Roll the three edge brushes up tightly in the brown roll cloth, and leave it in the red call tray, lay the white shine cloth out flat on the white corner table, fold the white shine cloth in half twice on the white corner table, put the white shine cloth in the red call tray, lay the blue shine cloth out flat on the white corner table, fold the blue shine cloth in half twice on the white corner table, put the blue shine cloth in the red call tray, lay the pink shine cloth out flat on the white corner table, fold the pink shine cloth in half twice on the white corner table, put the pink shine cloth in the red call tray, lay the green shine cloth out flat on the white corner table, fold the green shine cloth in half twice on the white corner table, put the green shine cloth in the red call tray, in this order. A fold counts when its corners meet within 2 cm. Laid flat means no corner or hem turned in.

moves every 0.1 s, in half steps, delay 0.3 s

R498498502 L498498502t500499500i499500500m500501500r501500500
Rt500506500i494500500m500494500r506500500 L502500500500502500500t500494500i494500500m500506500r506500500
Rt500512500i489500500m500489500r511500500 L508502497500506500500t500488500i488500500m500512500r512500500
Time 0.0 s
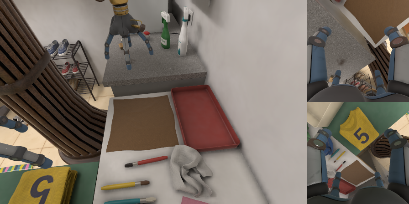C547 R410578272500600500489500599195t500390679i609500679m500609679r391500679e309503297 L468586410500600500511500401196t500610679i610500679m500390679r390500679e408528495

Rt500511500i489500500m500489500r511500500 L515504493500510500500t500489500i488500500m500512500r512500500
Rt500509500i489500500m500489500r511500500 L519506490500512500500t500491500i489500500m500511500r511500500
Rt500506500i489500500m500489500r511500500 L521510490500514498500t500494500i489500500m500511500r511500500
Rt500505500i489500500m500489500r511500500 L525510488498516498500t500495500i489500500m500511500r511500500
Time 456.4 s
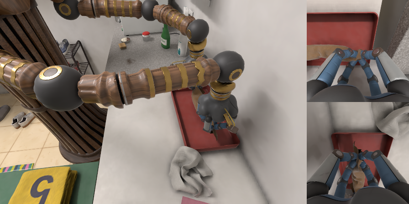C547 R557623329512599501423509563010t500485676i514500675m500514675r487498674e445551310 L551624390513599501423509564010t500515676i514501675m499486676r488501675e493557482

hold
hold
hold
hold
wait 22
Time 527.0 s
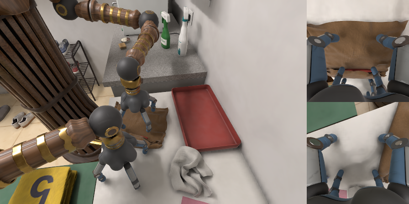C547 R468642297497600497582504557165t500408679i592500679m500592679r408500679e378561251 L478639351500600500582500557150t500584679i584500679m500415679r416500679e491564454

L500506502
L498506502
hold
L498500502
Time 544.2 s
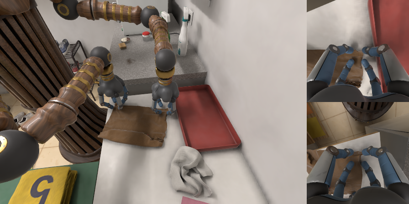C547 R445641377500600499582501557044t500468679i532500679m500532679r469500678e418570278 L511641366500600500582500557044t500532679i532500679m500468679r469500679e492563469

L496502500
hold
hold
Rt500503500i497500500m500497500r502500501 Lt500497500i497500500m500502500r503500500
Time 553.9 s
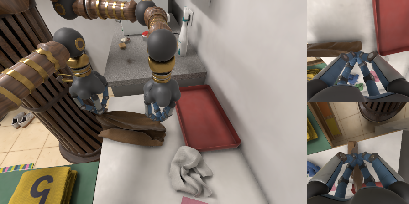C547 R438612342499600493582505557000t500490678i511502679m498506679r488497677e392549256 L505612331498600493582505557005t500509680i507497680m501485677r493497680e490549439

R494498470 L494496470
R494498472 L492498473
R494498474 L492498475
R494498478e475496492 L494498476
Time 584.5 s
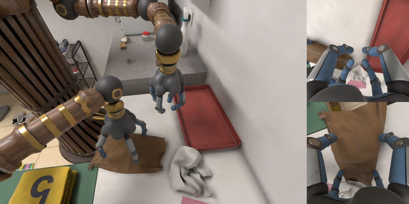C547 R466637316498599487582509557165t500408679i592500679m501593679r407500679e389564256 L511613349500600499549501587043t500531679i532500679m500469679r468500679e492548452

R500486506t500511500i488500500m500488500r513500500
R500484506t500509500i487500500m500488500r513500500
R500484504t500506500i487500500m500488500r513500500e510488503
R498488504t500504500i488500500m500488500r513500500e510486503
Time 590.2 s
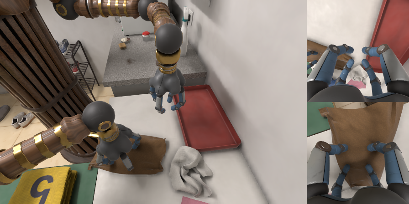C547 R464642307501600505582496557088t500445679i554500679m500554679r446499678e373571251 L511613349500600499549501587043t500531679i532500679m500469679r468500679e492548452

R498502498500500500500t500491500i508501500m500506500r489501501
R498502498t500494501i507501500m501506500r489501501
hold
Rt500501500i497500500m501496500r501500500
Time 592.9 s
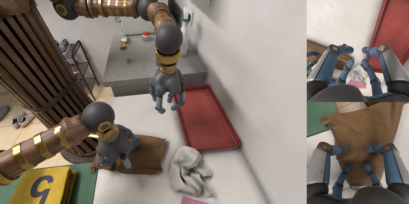C547 R464642307501600505582496557078t500449679i549500679m500547679r452500679e373571251 L511613349500600499549501587043t500531679i532500679m500469679r468500679e492548452

Rt500494500i505500500m500505500r493500500
R498500500i504500500
Rt500499500i504500500m500504501r496500500
R500498498
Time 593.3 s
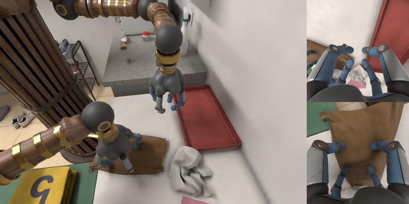C547 R464642306501600504582497557106t500436679i562500679m500561678r437500679e373570251 L511613349500600499549501587043t500531679i532500679m500469679r468500679e492548452

Ri500499500m500500501r499500500
R498498500t500504499i493500499m500493499r507500499
Rt500508499i488500499m500488498r512500499
Rt500509499i487500498m500487497r514500498
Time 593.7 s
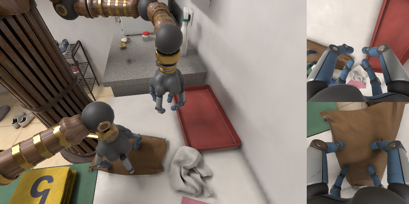C547 R464642306501600504582497557111t500434679i564500679m500564679r434500679e373570251 L511613349500600499549501587043t500531679i532500679m500469679r468500679e492548452

Ri492500499m500492499r509500499
Rt500497501i508500501m500508501r494500501
Rt500493501i512500502m500512502r489500502
Rt500494501
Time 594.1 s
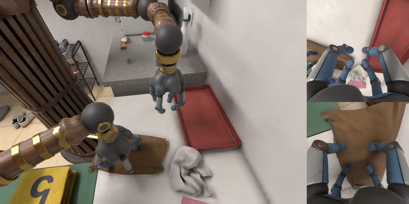C547 R464642306501600504582497557091t500442678i552500677m500552677r446500677e372570251 L511613349500600499549501587043t500531679i532500679m500469679r468500679e492548452

hold
Ri502500500m500502500
Rr498500500
R498498500t500498500i503500500m500503500r496500500
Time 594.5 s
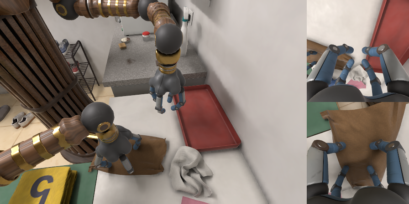C547 R464642306501600504582497557106t500437679i562500679m500562679r438500679e372570251 L511613349500600499549501587043t500531679i532500679m500469679r468500679e492548452

R498494500498500500500t500492500i508500500m500508500r490500500
R498490498496500500500t500487500i513500500m500513500r486500500
R498486498494500502500t500483500i517500500m500517500r484500500
R498482498492500503500t500483500i518500500m500518500r483500500
R500482498492500503500t500484500i517500500m500517500r484500500
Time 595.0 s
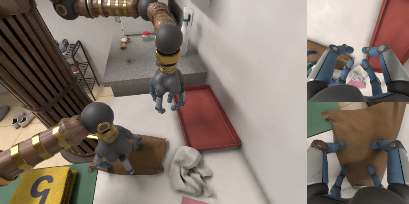C547 R464642305501600503582497557116t500432679i567500679m500567679r431500679e373569251 L511613349500600499549501587043t500531679i532500679m500469679r468500679e492548452

R500484500492500501500
R498488502492500501500
R498490502494500502500
R498490504494500502500
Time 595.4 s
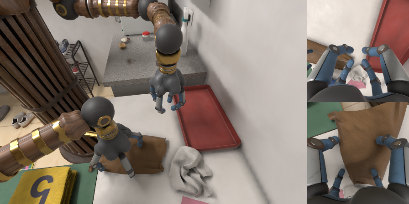C547 R464639304500600498582502557158t500411679i588500679m500588679r411500679e375566251 L511613349500600499549501587043t500531679i532500679m500469679r468500679e492548452

R498488504494500500500
R498490506494500500500
R500490506494500500500
R500492506494500500500
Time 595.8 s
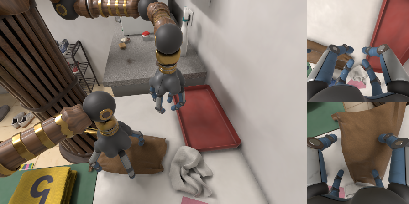C547 R464636304499600493582505557164t500408679i591500679m500592679r408500679e378563251 L511613349500600499549501587043t500531679i532500679m500469679r468500679e492548452

R500492506
R498492504496500502500
R498492504496500502500
R500494506496500500500
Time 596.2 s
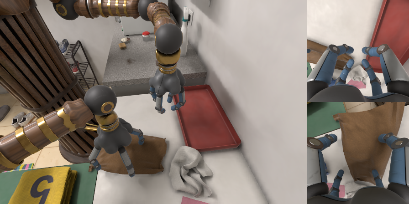C547 R464635305498599489582508557164t500408679i591500679m500592679r408500679e380562252 L511613349500600499549501587043t500531679i532500679m500469679r468500679e492548452

hold
hold
hold
R498500502
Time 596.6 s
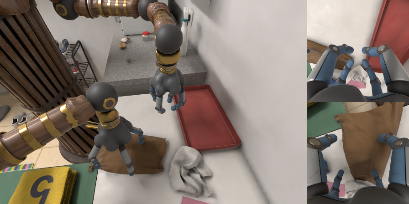C547 R464634305497599487582510556164t500408679i591500679m500592679r408500679e382561253 L511613349500600499549501587043t500531679i532500679m500469679r468500679e492548452

R498502504
R498504504
R498506504
R498506504498500500500
R498506504e506498502
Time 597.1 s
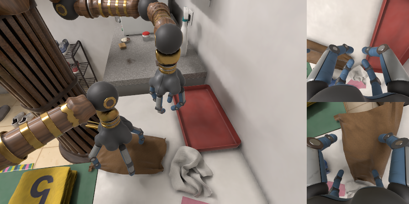C547 R464634305497599487582510556164t500408679i591500679m500592679r408500679e382561253 L511613349500600499549501587043t500531679i532500679m500469679r468500679e492548452

R498504504
R498502504
R498500506
R499500508
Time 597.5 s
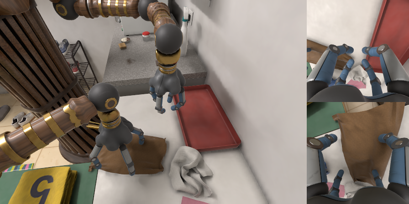C547 R464636306497599486582510556164t500408679i591500679m500592679r408500679e383561253 L511613349500600499549501587043t500531679i532500679m500469679r468500679e492548452

R501500510i501500500
R501498510m500501500
R501498512
R501498514
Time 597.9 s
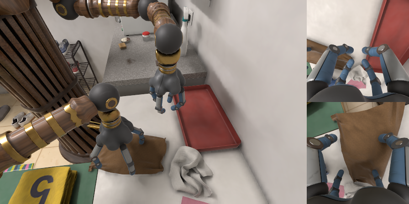C547 R464636307497599486582510556164t500408679i592500679m500592679r408500679e384561253 L511613349500600499549501587043t500531679i532500679m500469679r468500679e492548452

R501498516i501500499
R501498516
R501500516
R501500518
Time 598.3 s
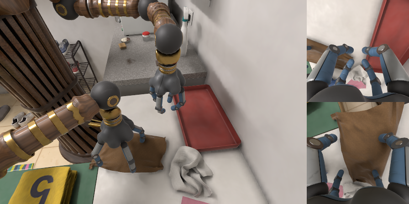C547 R465636309497599486582510556165t500408679i592500679m500592679r408500679e385562254 L511613349500600499549501587043t500531679i532500679m500469679r468500679e492548452

R501498518i500500501
R501498518
R502500520
R502500520
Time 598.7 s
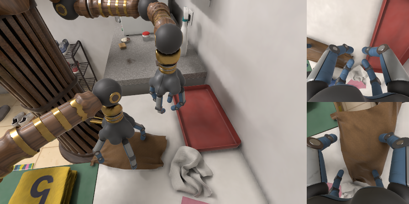C547 R465636312497599486582510556165t500408679i593500678m500592679r408500679e388562255 L511613349500600499549501587043t500531679i532500679m500469679r468500679e492548452

R502498520i499500500
R502498520
R502500520e517498507
R501500518
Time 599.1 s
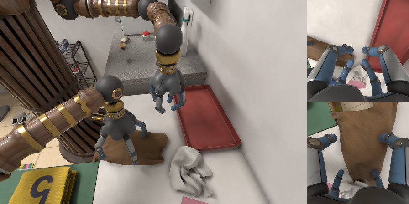C547 R466637316497599486582510556165t500408679i593500679m500592679r408500679e390563256 L511613349500600499549501587043t500531679i532500679m500469679r468500679e492548452

R503500518i500501500m501500500
R503500518
R501502516
R501502516
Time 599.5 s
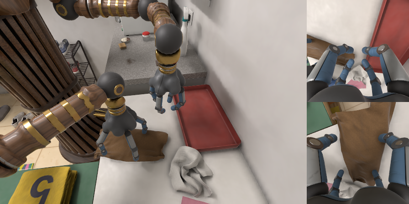C547 R466636320498599486582510556165t500408679i592499679m500593679r408500679e393563258 L511613349500600499549501587043t500531679i532500679m500469679r468500679e492548452

R501502516i500501500m500499500
R501502516
R501502518
R501504518
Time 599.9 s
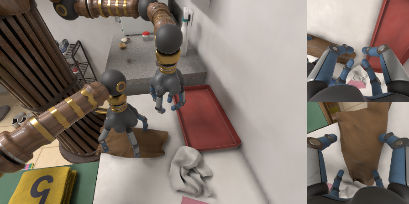C547 R467636323498599487582510556165t500408679i592500679m500593679r408500679e396563259 L511613349500600499549501587043t500531679i532500679m500469679r468500679e492548452

R501504516
R501502512
R501500508
Ri500499500
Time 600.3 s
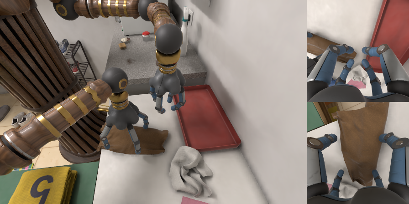C547 R468637327497599486582510556164t500408679i593501679m500592679r408500679e398564261 L511613349500600499549501587043t500531679i532500679m500469679r468500679e492548452

hold
hold
R498490504
R498482504
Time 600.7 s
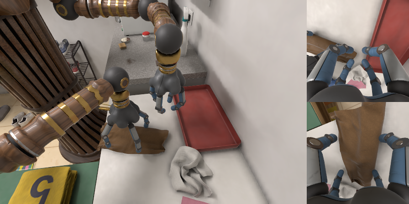C547 R468638328497599486582510556164t500408679i593500679m500592679r408500679e399565261 L511613349500600499549501587043t500531679i532500679m500469679r468500679e492548452

R500478504
R500480502
R498488496
R497494490
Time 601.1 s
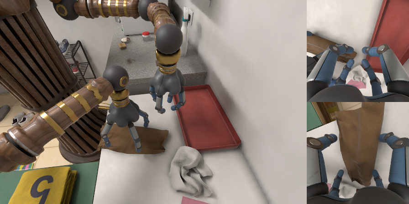C547 R468635328497599486582510556164t500408679i593500679m500592679r408500679e399563261 L511613349500600499549501587043t500531679i532500679m500469679r468500679e492548452

R497496482e485494489
R494496474e481492487
R492496473500500500500e479496488
R494496474e481500489
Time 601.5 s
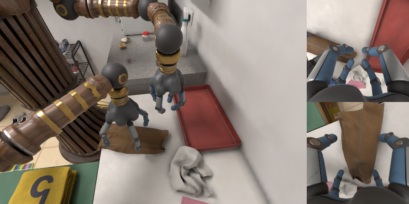C547 R468633326497599486582510556164t500408679i593500679m500592679r408500679e397562260 L511613349500600499549501587043t500531679i532500679m500469679r468500679e492548452

R494496478e485496491
R495498486
R497502492
R498506498
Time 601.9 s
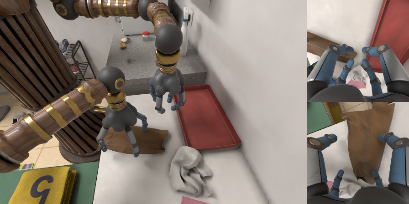C547 R467633320497599486582510556164t500408679i593500679m500592679r408500679e393561257 L511613349500600499549501587043t500531679i532500679m500469679r468500679e492548452

R498508500
R498510500
R500510500
R500506502
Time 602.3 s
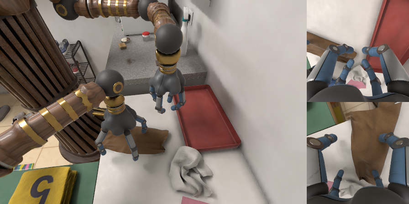C547 R466634318497599486582510557164t500408679i593500679m500592679r408500679e392561257 L511613349500600499549501587043t500531679i532500679m500469679r468500679e492548452

hold
R498498506
R499498508
R499498508
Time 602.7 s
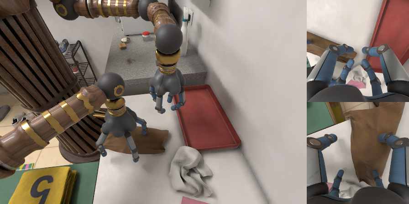C547 R466636318497599486582510556164t500408679i593500679m500592679r408500679e392562257 L511613349500600499549501587043t500531679i532500679m500469679r468500679e492548452

R501498510
R501498514
R501498516
R501498516
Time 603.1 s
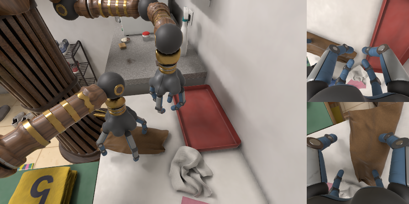C547 R466636319497599486582510556164t500408679i593500679m500592679r408500679e393563257 L511613349500600499549501587043t500531679i532500679m500469679r468500679e492548452

R501498516
R501498518
R502498520
R502498520
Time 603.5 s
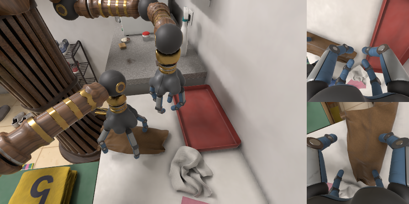C547 R467636322497599486582510556164t500408679i593500679m500592679r408500679e395563259 L511613349500600499549501587043t500531679i532500679m500469679r468500679e492548452

R502498520
R502498522
R502500522
R504500520
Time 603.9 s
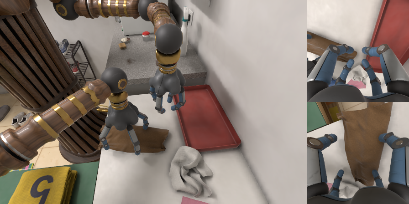C547 R467636325497599486582510556164t500408679i593500679m500592679r408500679e398564260 L511613349500600499549501587043t500531679i532500679m500469679r468500679e492548452

R504498520
R502498520
R501498518e513498507
R501498518e513496507
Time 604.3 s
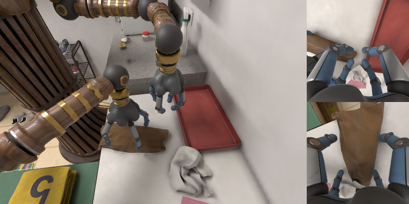C547 R468636329497599486582510556164t500408679i593500679m500592679r408500679e401564262 L511613349500600499549501587043t500531679i532500679m500469679r468500679e492548452

R501498518
R501500518
R501500516
R501500516
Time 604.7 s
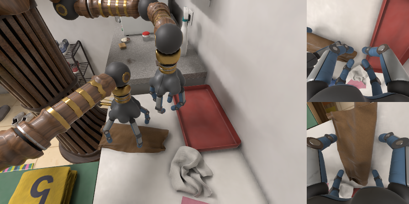C547 R469636333497599486582510556164t500408679i593500679m500592679r408500679e404564264 L511613349500600499549501587043t500531679i532500679m500469679r468500679e492548452

R501500518
R502500520
R501502518
R501502512
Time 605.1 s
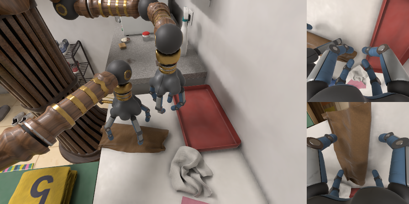C547 R470637336497599486582510556164t500408679i593500679m500592679r408500679e406565266 L511613349500600499549501587043t500531679i532500679m500469679r468500679e492548452

R499500508
R498498504
hold
hold
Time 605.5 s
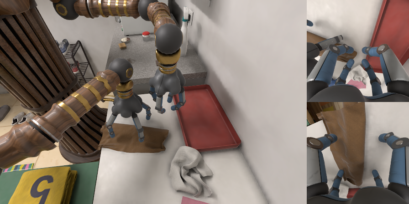C547 R470637339497599486582510556164t500408679i593500679m500592679r408500679e408565267 L511613349500600499549501587043t500531679i532500679m500469679r468500679e492548452

R498494500 L502498504t500506500i505500500m500494500r495500500
R498488498 L506498506500502500500t500511500i511500500m500489500r489500500
R498484494 L508498505500504500500t500516500i516500500m500484500r484500500
R497484492 L508498505500504500500t500517500i518500500m500482500r482500500
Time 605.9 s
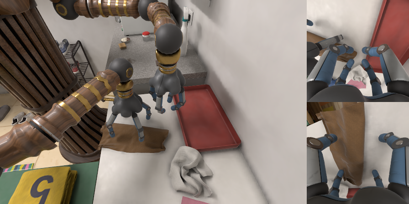C547 R470637339497599486582510556164t500408679i593500679m500592679r408500679e408565267 L512613349500600499549501587045t500532679i533500679m500468679r467500679e492548452

R497486490 L511498507500504500500t500518500i518500500m500481500r481500500
R497488490 L515498507500504498500i513500500
R497494488 L517498507500506498500
R495498484 L517496509500506500500
